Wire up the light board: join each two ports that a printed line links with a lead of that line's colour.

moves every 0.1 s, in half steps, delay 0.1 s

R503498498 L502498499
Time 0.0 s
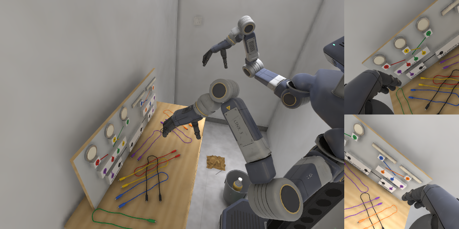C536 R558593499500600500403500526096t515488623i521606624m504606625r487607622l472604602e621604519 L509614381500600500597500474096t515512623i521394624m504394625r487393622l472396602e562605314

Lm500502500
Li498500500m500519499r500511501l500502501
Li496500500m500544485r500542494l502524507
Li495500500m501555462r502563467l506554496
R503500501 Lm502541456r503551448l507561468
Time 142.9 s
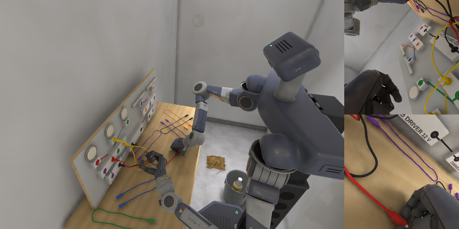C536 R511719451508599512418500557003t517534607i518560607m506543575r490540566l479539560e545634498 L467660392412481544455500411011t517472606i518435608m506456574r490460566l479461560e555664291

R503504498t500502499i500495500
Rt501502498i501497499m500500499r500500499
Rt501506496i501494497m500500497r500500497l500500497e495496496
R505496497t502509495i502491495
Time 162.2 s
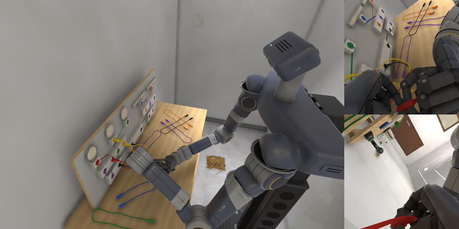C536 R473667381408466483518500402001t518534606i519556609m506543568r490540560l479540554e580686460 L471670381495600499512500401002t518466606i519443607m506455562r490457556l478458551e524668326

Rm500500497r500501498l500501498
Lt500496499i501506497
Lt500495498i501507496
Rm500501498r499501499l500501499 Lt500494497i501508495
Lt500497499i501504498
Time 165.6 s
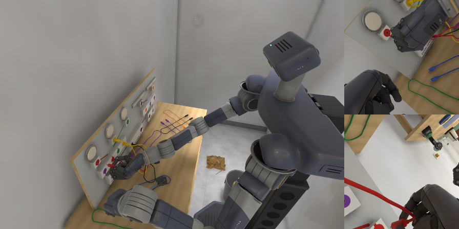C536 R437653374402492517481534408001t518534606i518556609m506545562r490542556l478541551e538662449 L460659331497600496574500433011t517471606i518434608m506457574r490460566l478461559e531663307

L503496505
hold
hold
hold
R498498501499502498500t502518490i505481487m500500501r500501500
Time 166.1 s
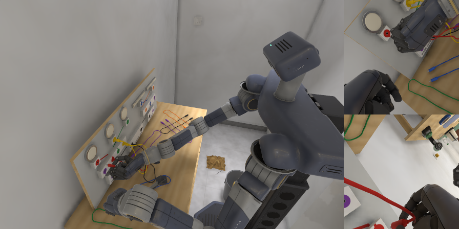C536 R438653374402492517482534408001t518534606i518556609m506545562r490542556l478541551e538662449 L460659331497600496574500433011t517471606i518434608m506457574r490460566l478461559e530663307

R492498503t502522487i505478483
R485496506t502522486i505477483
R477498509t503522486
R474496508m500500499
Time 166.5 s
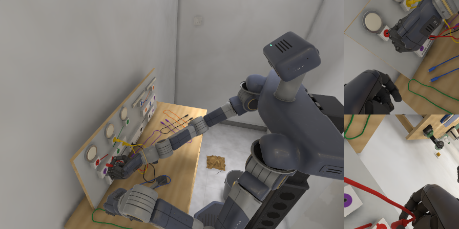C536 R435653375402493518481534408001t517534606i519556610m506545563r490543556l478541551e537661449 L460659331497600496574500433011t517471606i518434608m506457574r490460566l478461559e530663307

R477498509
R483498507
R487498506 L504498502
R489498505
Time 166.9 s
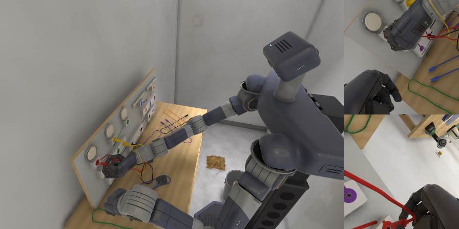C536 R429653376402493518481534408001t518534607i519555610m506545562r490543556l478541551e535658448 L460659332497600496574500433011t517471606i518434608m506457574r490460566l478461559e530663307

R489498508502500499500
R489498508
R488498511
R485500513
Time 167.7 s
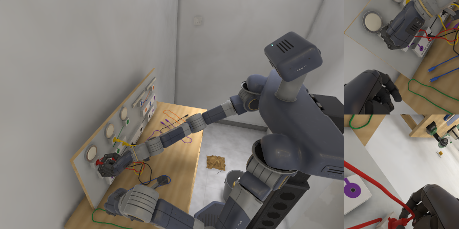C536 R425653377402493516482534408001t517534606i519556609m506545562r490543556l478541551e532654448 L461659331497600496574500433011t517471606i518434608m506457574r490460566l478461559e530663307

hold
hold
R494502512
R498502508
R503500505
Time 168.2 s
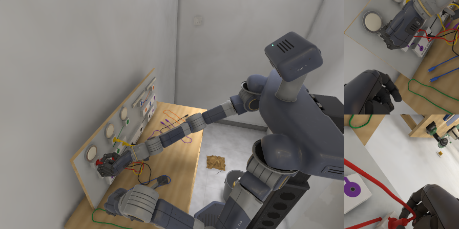C536 R425653377402493517482534408001t517534606i519556609m506545562r490543556l478541551e532654448 L461659331497600496574500433011t517471606i518434608m506457574r490460566l478461559e530663307

R507500503
R507500503
R507500503
hold
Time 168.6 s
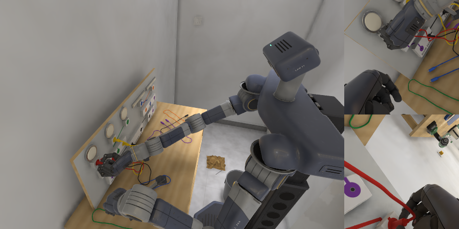C536 R425653377402493517481534408001t517534607i519555610m506545562r490543556l478541551e533655448 L460659332497600496574500433011t517471606i518434608m506457574r490460566l478461559e530663307

hold
Le500494493
Le508484470
L503496501498500501500e516472450
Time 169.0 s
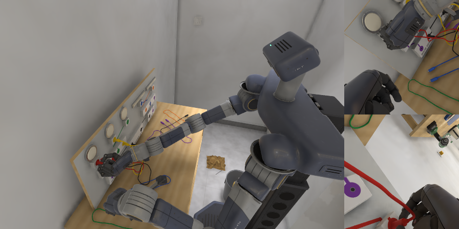C536 R425653377402493517481534408001t517534607i519555610m506545562r490543556l478541551e533655448 L460659332497600496574500433011t517471606i518434608m506457574r490460566l478461559e531662304

Le522462441
L504498502e524454440
Le522450441
Le522444444
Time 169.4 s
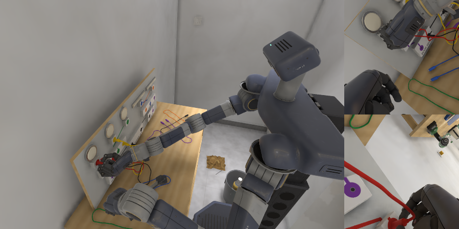C536 R425653377402493517481534408001t517534607i519555610m506545562r490543556l478541551e533655448 L460659332497600495574499433011t518471606i518434608m506457574r490460566l478461559e537653291

Le521440449
Le520432452
Le518424456
Le515418463
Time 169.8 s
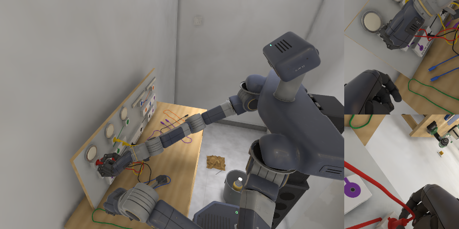C536 R425653377402493517481534408001t517534607i519555610m506545562r490543556l478541551e533655448 L460659332497600495574499433011t518471606i518434608m506457574r490460566l478461559e540642282

Le515418470
Le513414476
Le509412484
Le508416490
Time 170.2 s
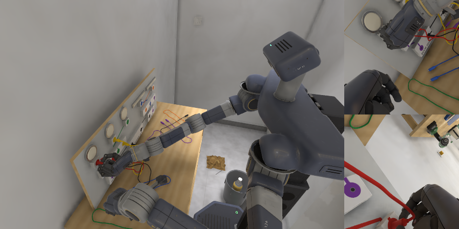C536 R425653377402493517481534408001t517534607i519555610m506545562r490543556l478541551e533655448 L460659332497600495574499433011t518471606i518434608m506457574r490460566l478461559e545619274

Le506412498
Le501426504
hold
hold
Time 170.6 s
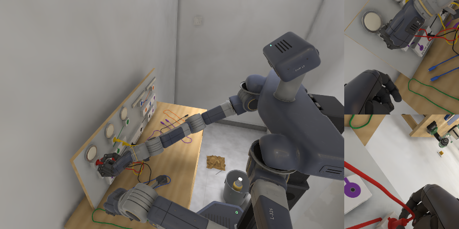C536 R425653377402493517481534408001t517534607i519555610m506545562r490543556l478541551e533655448 L460659331497600495574499433011t518471606i518434608m506457574r490460566l478461559e546605274

hold
hold
R507500500t501512493i502487492
Rt500500499i500499500
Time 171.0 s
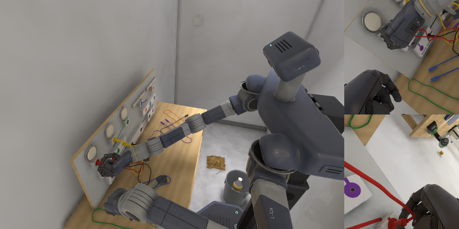C536 R425653377402493517481534408001t518534607i519555610m506545562r490543556l478541551e533655448 L460659332497600496574500433011t518471606i518434608m506457574r490460566l478461559e546604274

R510500500t500498500i499501500
R510498500t500497500i498503500
R516498499t500496500i499503499
R524498496t500493501i499510498m500499503r500499502l500499501
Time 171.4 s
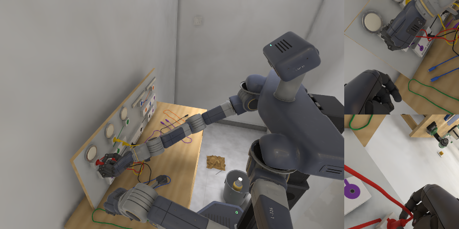C536 R427653377402493517481534408006t517531607i518559610m506545562r490543556l478541551e533656448 L460659332497600496574500433011t518471606i518434608m506457574r490460566l478461559e546605274

R535500488t499487501i498516498m500499506r500498504l501497503
R550500480t498486501i498517498r500499503l500498505
R565502472t498491500m500500506r500499506l500499503
R574504470498500501500t500504499i501494500m500499507r500499507l500500506 L504500502
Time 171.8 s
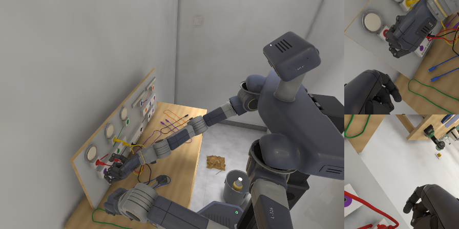C536 R435654373402493517481534408027t516517608i516575608m506544568r490541560l478539555e536659448 L460659332497600496574500433011t518471606i518434608m506457574r490460566l478461559e546605274

R572506484i501490500 L508502509500496500500e495492503
R565506506496500501500t501506499i501493500 L514506520500492500500e499480503
R553508538493502500500i501496500 L521514537498486501500
R541508566492502498500t500502499i500498500 L529522553498478501500
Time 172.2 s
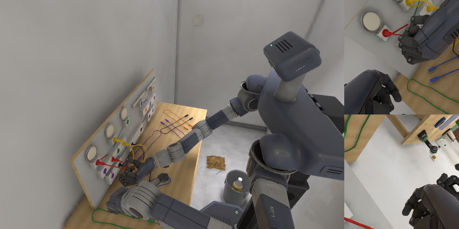C536 R449655371402493517482532407017t516523607i517568608m506543574r490540566l478539560e543667449 L462660334497600496577500436011t518471606i518434608m506457574r490460566l478461559e546602274

R531508590490500500500t500500499i500497499r500500499 L538530569498472501500e478490510
R524508605490500500500t500501500i500499500 L545536578497468502500e460514516
R522508612489500498500t501502500i501497499 L549540588497462502500e436528527
R519508616487500499500t501510497i502490496m500500498r500500498l501500498 L550542589497458502500e416534541
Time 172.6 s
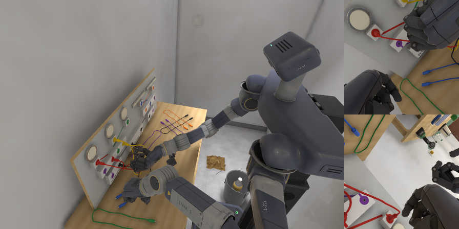C536 R456658395402496518482524405014t517525607i518565608m506543574r490540566l478539560e559677464 L472669352497600492590499457011t518471606i518434608m506457574r490460566l478461559e537601279

R521508617487500499500t501503500i500499500m500501500r500500501l501500500 L550542592497458502500e398538564
R522508619487500499500i499503501r500500501 L551542594497458502500e388544585
R520510620489500498500m500500501l500500501 L551542594497458502500e387546610
R518508621489500498500e533476550 L551542594497458502500e396552631
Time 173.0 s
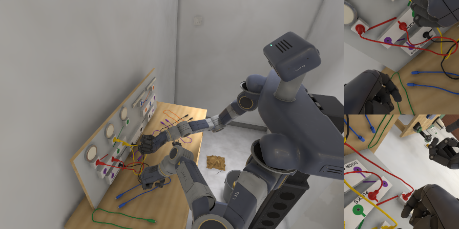C536 R460660417402498518482516403010t518529606i518564607m506544574r490540566l479539560e570678476 L481677369499599490599500483011t518471606i518434608m506457574r490460566l478461559e521608290

R520510620489500498500e550446607 L552544593497458499500e411544649
R523510618487500499500i500501500 L552544593497458499500e433548656
R523512621489500498500 L549544588496462501500e457554649
R520512613489500498500 L546550577496466501500e479558631
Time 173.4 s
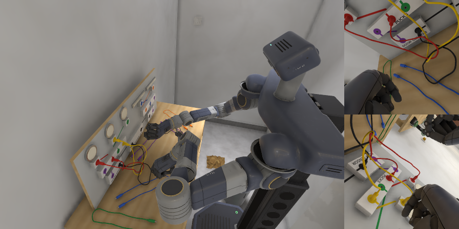C536 R465662445402501518483507402011t518528607i518565608m506543574r490540566l479539560e585662503 L493688391502599487599500517011t518471606i518434608m506457574r490460566l478461559e500622328

R519508597491500497500 L537550560497472499500e495552598
R514504576492500498500 L527552542500480500500e505544570
R508502550494500499500 L517548525500488500500
R506502530 L508542511500494500500
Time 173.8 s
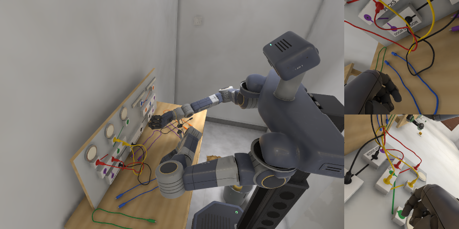C536 R467664463402504517483500402012t518528607i518566608m506543574r490540566l479539560e590645514 L499700402504599486594501533011t518471606i518434608m506457574r490460566l478461559e500632346

R504500512 L503530505
R502500503500500500500 L503518501
L501508497
hold
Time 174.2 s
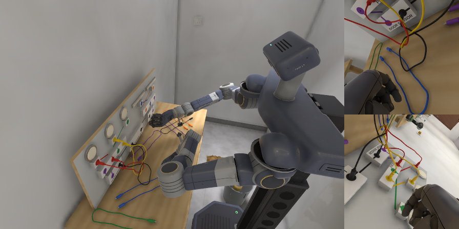C536 R468664465402504517483500401012t518528607i518566608m506543574r490540566l479539560e591643515 L499704403505599486594500534011t518471606i518434608m506457574r490460566l478461559e501635347

hold
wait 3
R500498493 L502500496
L501500494
hold
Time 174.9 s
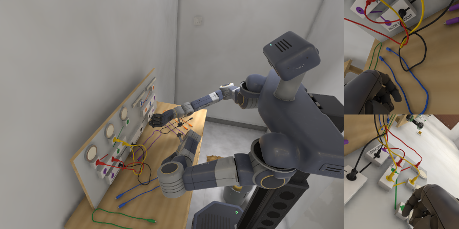C536 R468664465402504517483500401012t518528607i518566608m506543574r490540566l479539560e590643515 L499704403504599486594500534011t518471606i518434608m506457574r490460566l478461559e501635347

hold
hold
L502506499
L502516499
L503526501502498499500
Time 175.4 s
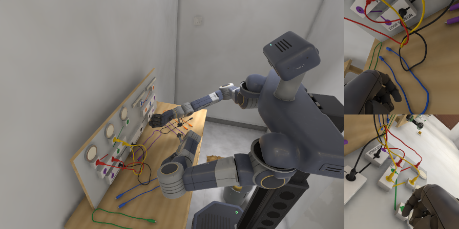C536 R468664465402504517483500401012t518528607i518566608m506543574r490540566l479539560e590643515 L499706402505599486594500534011t518471606i518434608m506457574r490460566l478461559e501636346

L504534499e503512505
L503540498
L502540499
L502534499
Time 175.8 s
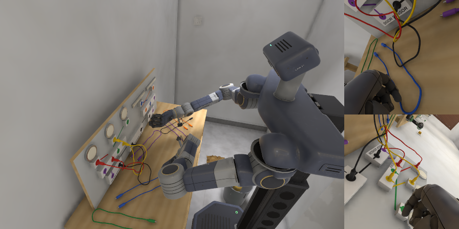C536 R468664465402504517483500401012t518528607i518566608m506543574r490540566l479539560e590643515 L499714402505599487594500535011t518471606i518434608m506457574r490460566l478461559e502639348

L502528499t500496500i500504500
L501518497t500495500i500505500
L501510497
Li501504500
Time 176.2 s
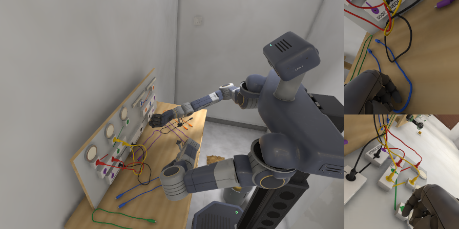C536 R468664465402504517483500401012t518528607i518566608m506543574r490540566l479539560e590643515 L499719403505599487594500534006t518468606i518438607m506457574r490460566l478461559e503642348

Li500504501
Lt500499500
Lt500498500i500504501
Lt500497500i500504501
Lt500497500i500504501
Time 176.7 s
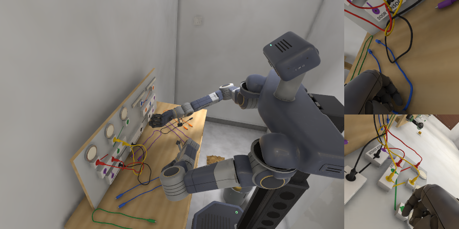C536 R468664464402504517483500401012t518528607i518566608m506543574r490540566l479539560e590643515 L498719402504599487594500535000t518465606i518443607m506457574r490460566l478461559e503642348

Lt500497500i500504501
Lt500497500i501504500
L507500500i501504500
L507494500500502500500t500497500i501504500
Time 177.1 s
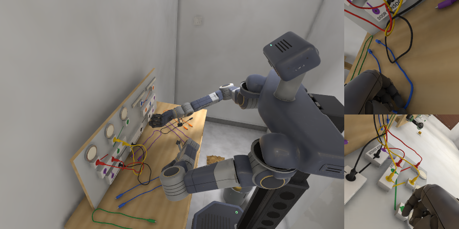C536 R468664464402504517483500401012t518528607i518566608m506543574r490540566l479539560e590643515 L499719403505599487594500535000t518462606i519446607m506457574r490460566l478461559e503641348

L508486502500508500500t500496500i500504500
L513478505500514500500i500504499e493480500
L521472510500524500500t500494499i500505498e492474506
L527470515500534500500t501497498i501503498e491472504
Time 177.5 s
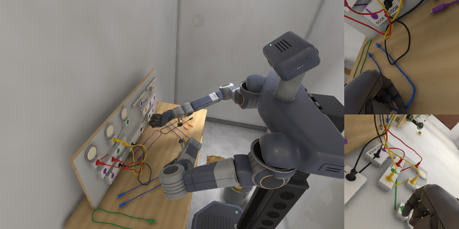C536 R468664465402504517483500401012t518528607i518566608m506543574r490540566l479539560e590643515 L502715404503599486597500524000t517461608i519448609m506457574r490460566l478461559e502638348

L533472523500544500500t501493495i501507495m500500498r500500498l501500498e491472504
L539472529500550500500t502489493i503511493m500500497r500500497e493474507
L543470534502554499500t502488493m500500497l501499497e492468510
L542466536502556499500m500500497r500500497e492464510
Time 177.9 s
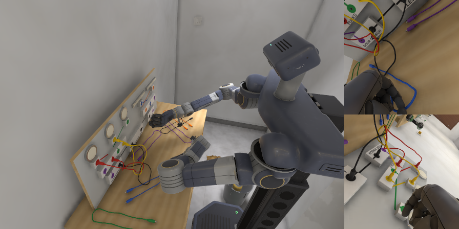C536 R468664465402504517483500401012t518528607i518566608m506543574r490540566l479539560e590643515 L508709410499599486600500493000t517461608i519448609m507457572r490460563l479461557e501634350

L540460540500556500500m500500497r500500497l501499498e492458513
L541456545500556500500m500500497l500500498e493456515
L539454546500556500500m500500497r500500497l500500498e495460511
L539452546502554499500m500500497l500500498e497456509
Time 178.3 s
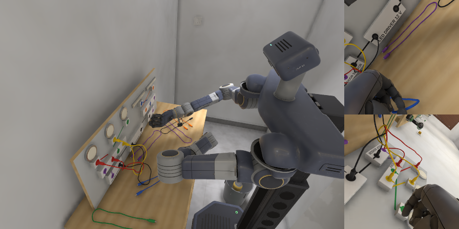C536 R468664465402504517483500401012t518528607i518566608m506543574r490540566l479539560e590643515 L518699421493599488585500448000t517461608i519448609m507457568r490460560l479460554e499623354

L538446547502554499500m500500497r500499497l500499498
L533440548502554499500m500500497l500499498
L529434548500552500500r500499498l500499498
L527428549500550500500m500499498r500499499e502442503
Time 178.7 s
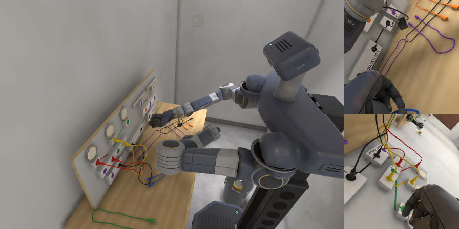C536 R468664465402504517483500401012t518528607i518566608m506543574r490540566l479539560e590643515 L524687432489599492558500418000t517461608i519448609m507456564r490459557l478459552e498612355

L524422552502548499500l500499499e504438499
L518418551502546499500m500499499r500499499e505442494
L513414550500544500500r499499499
L509410548500544500500r499499499
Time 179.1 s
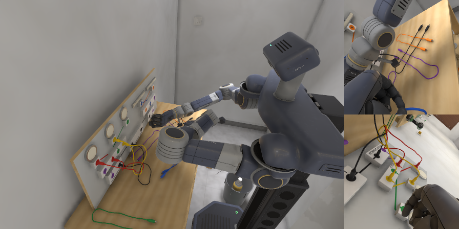C536 R468664465402504517483500401012t518528607i518566608m506543574r490540566l479539560e590644515 L528671442487599496530500405000t517461608i519448609m507455563r490458556l478458551e499602355

L504410541502540499500
L496410537502536499500r500499500e504472492
L490410531500532500500
L488412528500528500500
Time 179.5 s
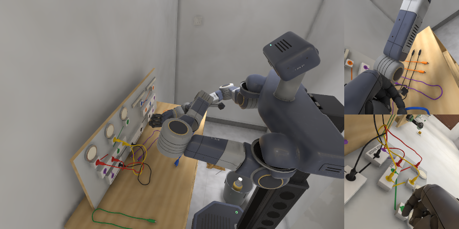C536 R468664464402504517483500401012t518528607i518566608m506543574r490540566l479539560e590643515 L527649453486599500499500400000t517461608i519448609m507455563r490457556l478458551e501593355

L488426521500524500500
L489440515500518500500
L494458509501512502500e503494508
L498474504501508502500e502494503
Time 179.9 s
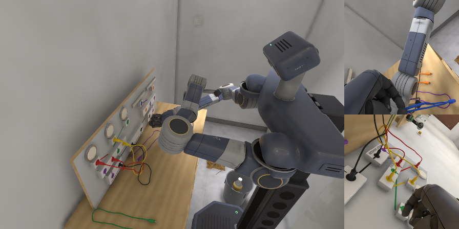C536 R467664465402504517483500401012t518528607i518566608m506543574r490540566l479539560e590643515 L525636457487599502485500401000t517461608i519448609m507455563r490457556l478458551e502593356

L500486500500504500500
hold
hold
hold
